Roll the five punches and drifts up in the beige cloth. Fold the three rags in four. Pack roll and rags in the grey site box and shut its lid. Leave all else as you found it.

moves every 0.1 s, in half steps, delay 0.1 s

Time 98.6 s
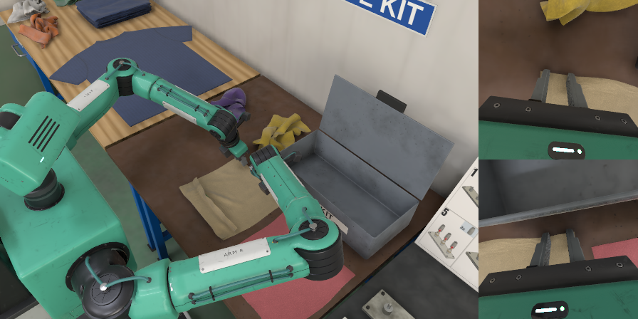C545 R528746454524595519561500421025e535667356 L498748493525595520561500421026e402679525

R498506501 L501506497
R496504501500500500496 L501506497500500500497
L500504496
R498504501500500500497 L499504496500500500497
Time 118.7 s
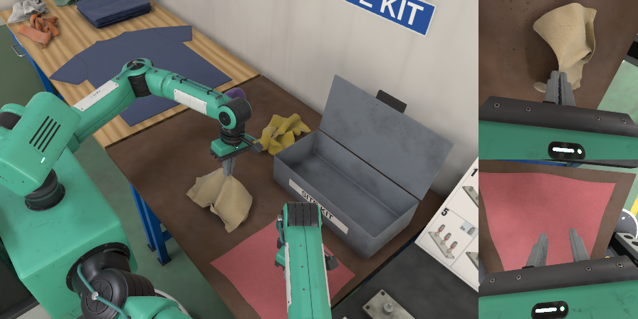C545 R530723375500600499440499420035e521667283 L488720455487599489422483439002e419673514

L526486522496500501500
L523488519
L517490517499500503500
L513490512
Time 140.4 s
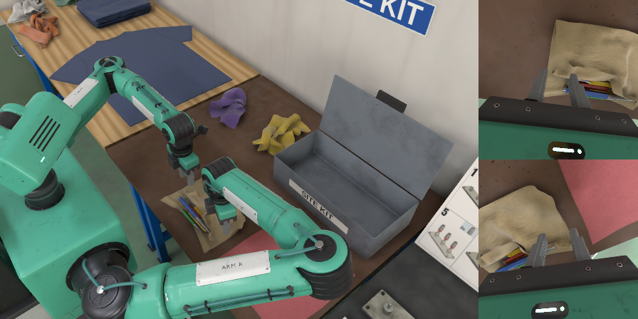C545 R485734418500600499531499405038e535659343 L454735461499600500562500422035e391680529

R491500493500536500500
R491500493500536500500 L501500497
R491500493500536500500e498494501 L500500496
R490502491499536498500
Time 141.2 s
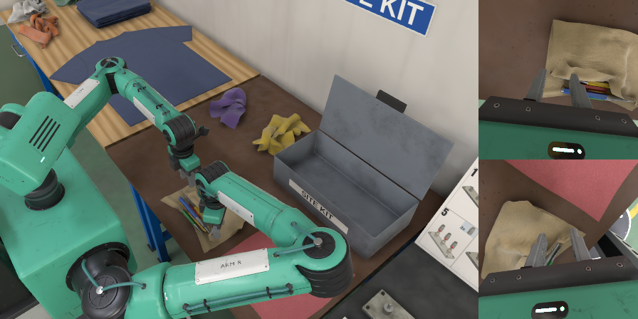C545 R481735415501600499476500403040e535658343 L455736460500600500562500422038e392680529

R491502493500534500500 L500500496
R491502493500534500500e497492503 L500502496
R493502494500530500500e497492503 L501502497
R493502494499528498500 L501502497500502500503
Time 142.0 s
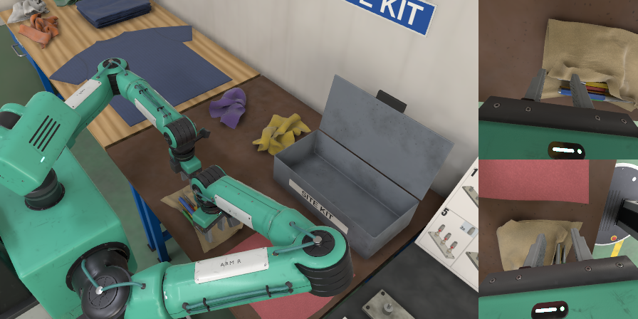C545 R479737412500600499433499426041e535657343 L456737459500600500561500421041e394681528

R494504496500514500500 L501504497
R497508497500512500500 L500506496
R496514500500510500500 L500514496
R496520500499508498500 L501522497e502508499
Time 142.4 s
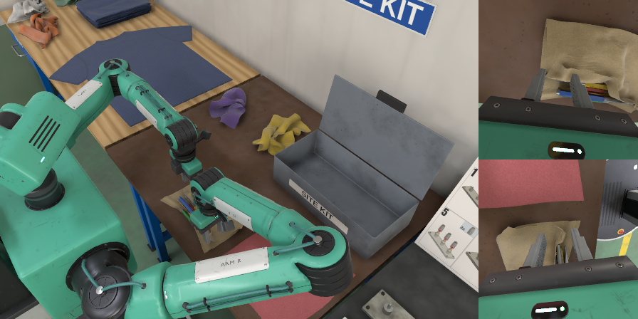C545 R478738412500600499426499433041e535657344 L457738458500600500562500421041e395681528

R496522500499508498500 L503526497e506508498
R496522500502506499500 L503526497
R498518501502504499500 L503520497
R498514501500504500500e503506507 L501514497
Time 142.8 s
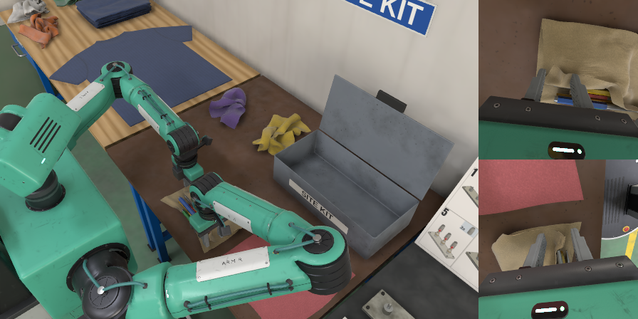C545 R477743412500600499422500437041e535661346 L457744458500600500562500421041e396684527

Re499500509
L497502499500500500497
hold
hold
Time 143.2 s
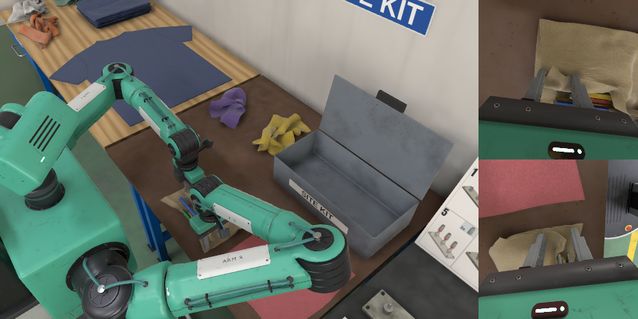C545 R477745412500600499421500439041e535661347 L458746458500600500562500421038e396685527

hold
hold
R497498499500500500495 L499498498500500500495
hold
R500500500
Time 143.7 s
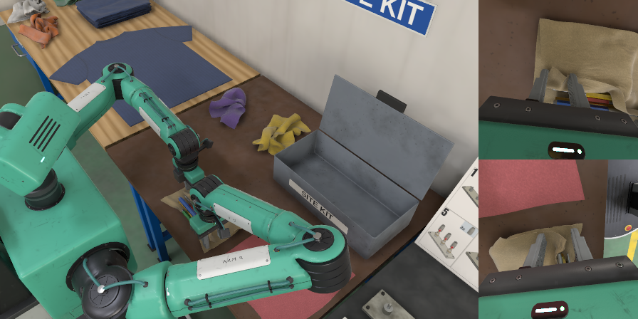C545 R477745412500600499421500439036e535661347 L458746457500600500562500421033e397685527

hold
R499498498500500500494 L498498501500500500495
R497498499
hold
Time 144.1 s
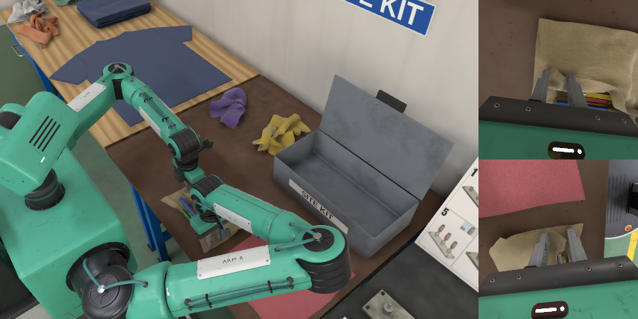C545 R477745412500600499421500439030e535661347 L458746458500600500562500421028e396685527

hold
R500498500500500500495 L499500498500500500494
hold
hold
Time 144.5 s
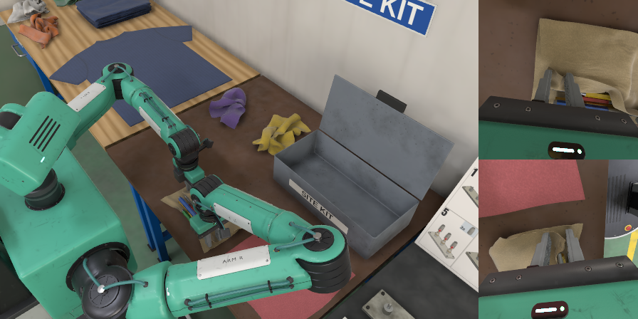C545 R477745412500600499421499438025e535661347 L458746458500600500562500421022e396685527

R499500498500500500494 L497498499499500498497
R500500500
hold
hold
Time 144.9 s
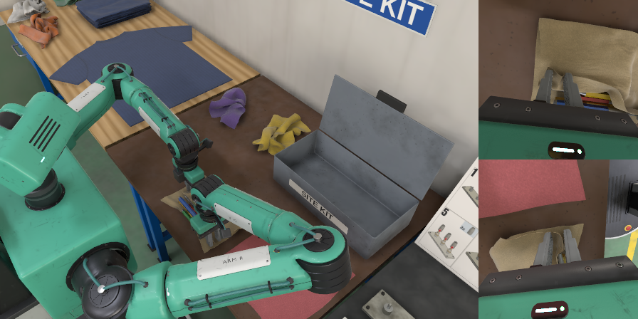C545 R478745412500600499421499438019e535661347 L458746458500600500562499421019e396685527

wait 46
R497498499502500499494 L499498498502500499491
L499498498502500499491
R500498500 L497498499500500500497
L498498501500500500503
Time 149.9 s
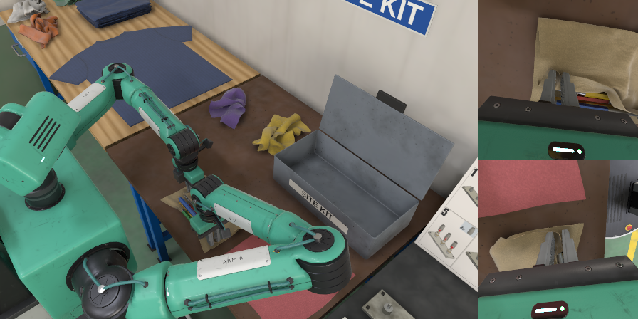C545 R478745412500600500421500438013e535661346 L458746457501600500561500421011e396685527

R500498500500500500487 L498500501500500500494
L499500498500500500494
hold
R500500500 L499498498500500500495
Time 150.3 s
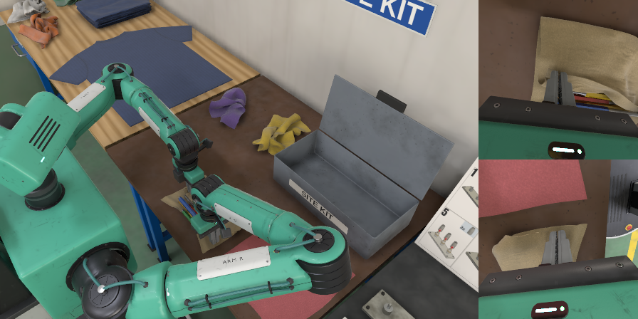C545 R478745413500600500421500438002e535661346 L458746458501600500562500421004e396685527

hold
hold
hold
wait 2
R502492499 L499492503
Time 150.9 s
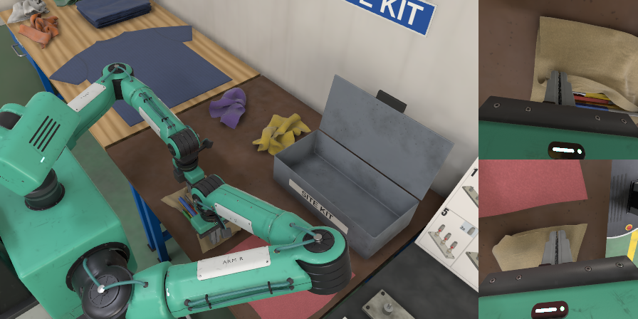C545 R478745413500600500421500438002e536661346 L458746457500600500562500421002e396685527

R507482502 L501486504
R512474504 L505478507
R515468505 L506472509
R516466509 L506470510
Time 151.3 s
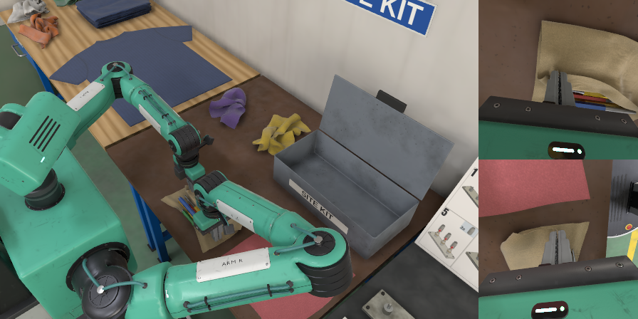C545 R480741413500600500421500438002e535660344 L459743459501600500561500421002e396683527

R517468510 L508472510
R520472512 L509476512
R523476515 L510478513
R525476520e496484500 L512478515
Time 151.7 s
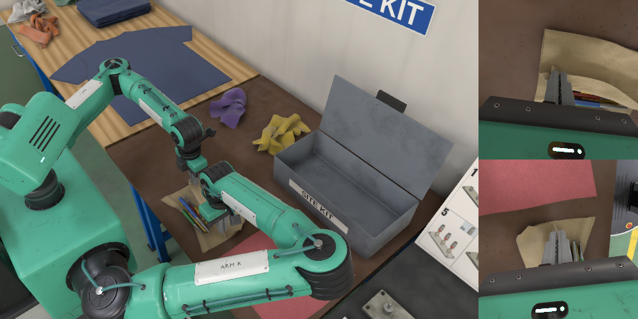C545 R486734416500600500421500438002e535656341 L461737462500600500562500421002e395680528

R526476522e496486501 L512478515
R528476521 L513480516
R528478521 L515482516
R524482518 L514482514
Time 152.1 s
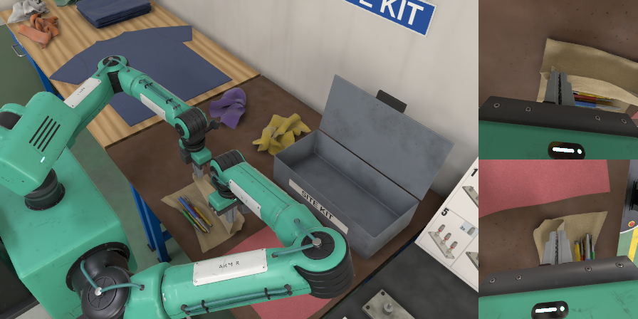C545 R491730421500600500421500438002e534654341 L464733465500600500561500421002e395678528

R521484515 L511484511
R516488513 L506488509
R509492507 L504492505
R503494503
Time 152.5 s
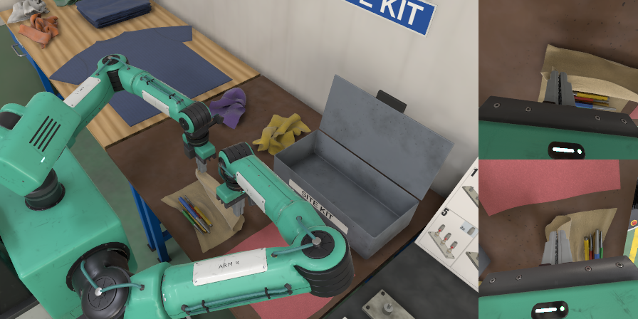C545 R496727424500600500421500438002e534654341 L467730468500600500562500421002e395677528

R500496500
hold
hold
R503498503501500497500 L501498504
R512498508 L507498508502500499500
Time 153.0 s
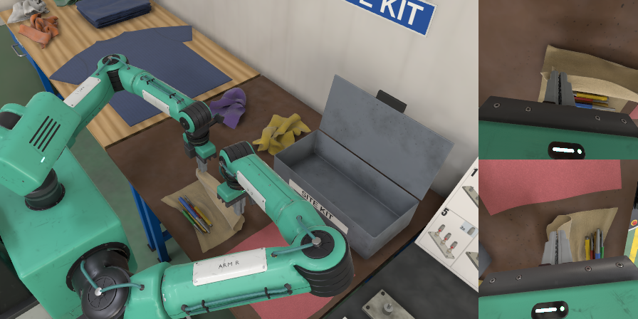C545 R496726424500600500421500438002e534654341 L467730468501600500562500421002e395677528

R521498515504500494500 L514498514503500497500
R528496523507500491500 L521496520504500494500
R534496527509500490500 L524494523506500493500
R540496530509500490500e498496507 L525494526508500493500
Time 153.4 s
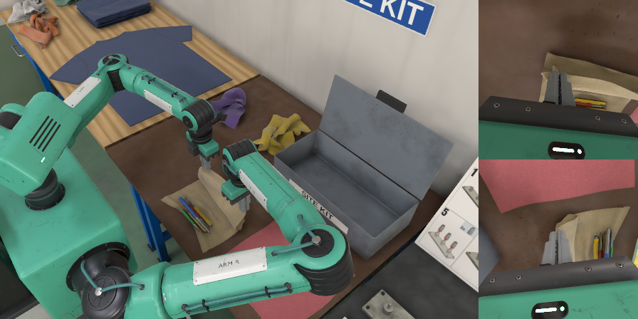C545 R501726428504600502421505439002e534654342 L471730471503600502562500421002e396677527

R540496531508500488500 L528496528508500493500
R540494531510500487500 L528496528506500493500
R537498528510500487500 L527496526506500493500
R536500525508500488500 L526498522506500493500e504492499
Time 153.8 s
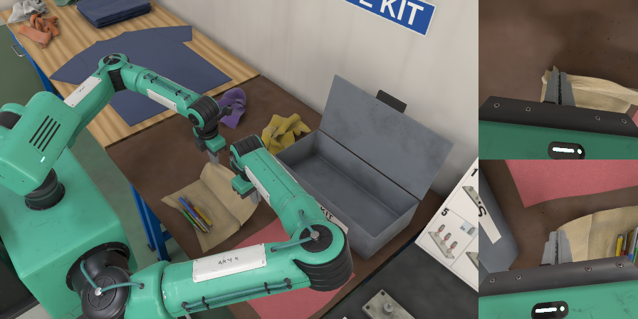C545 R510725435512599509422515439002e534653344 L477729477508599506562500421002e396676527

R530504522506500489500 L523504521506500493500e506498498
R530510521507500491500 L521508522505500496500e509506496
R530518522509500490500 L523518521505500496500
R530526522508500488500 L523524521504500494500
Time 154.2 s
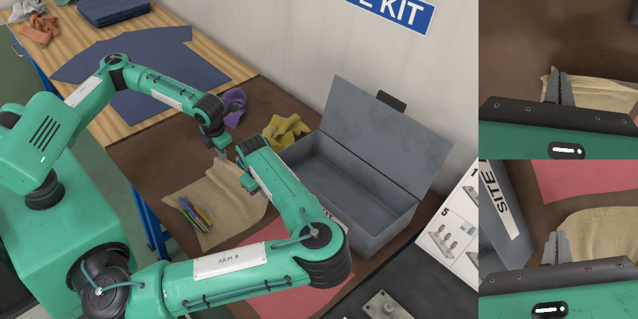C545 R518727441520597516424526440002e534655346 L484731482513599510562500421002e398676526

R530532522508500488500 L523528521504500494500
R528534521509500490500 L523530521504500494500
R527536519507500491500 L520532518505500496500
R526534518507500491500e501516519 L517530517505500496500
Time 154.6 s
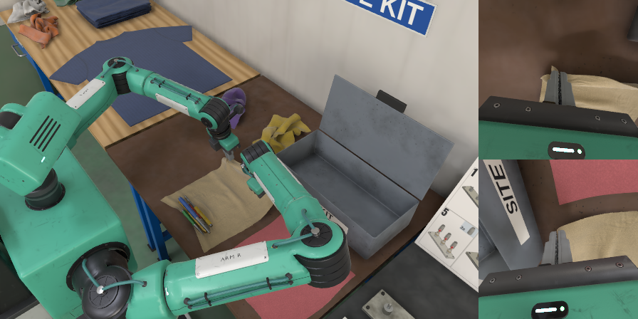C545 R524734446527594521426534442002e535658348 L489736486517598513562500421002e399679526

R520532513505500491500 L515528516505500496500
R515526511505500491500 L513524512
R512520508 L508518510502500499500
R508512503501502497500 L505510507502500499500
